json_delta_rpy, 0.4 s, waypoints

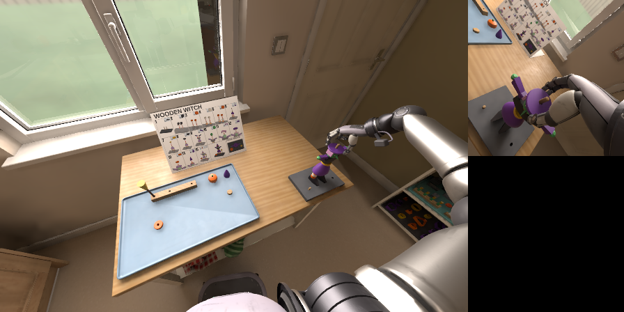R 495 -456 230, -5 10 -99, 86 51 1, 52, tips 12 6 105, 20 70 105, 5 70 105, -9 36 47. Base. Head -7 49. Camera 128 -13 658, 66 -8 -75, -13 -99 0

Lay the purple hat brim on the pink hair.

{"arm": {"position": {"x": 1.3, "y": -2.3, "z": 4.0}, "grip": 0.74, "thumb": {"thumb_x": 0.3, "thumb_y": -4.6, "thumb_z": 0.0}, "index": {"index_x": 0.1, "index_y": 4.4, "index_z": 0.0}, "middle": {"middle_x": 0.0, "middle_y": 4.1, "middle_z": 0.1}, "ring": {"ring_x": 0.0, "ring_y": 0.0, "ring_z": -0.1}}, "base": {"forward": 0.1, "left": -0.1, "turn_left": 0.0}}
